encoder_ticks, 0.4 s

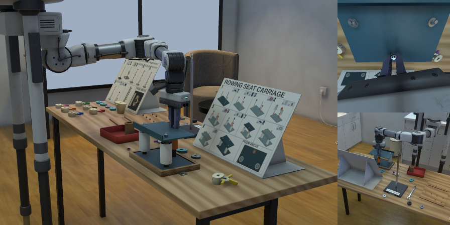R joints 4 95 93 103 86 87 62, 526 -412 136, 1 1 -100, -20 98 1, 12. Torso joints 590. Base. Camera -299 -1731 539, 51 83 -23, 85 -52 0
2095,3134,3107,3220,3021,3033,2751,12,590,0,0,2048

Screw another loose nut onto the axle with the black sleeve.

2096,3130,3104,3220,3021,3032,2835,3,590,0,0,2048
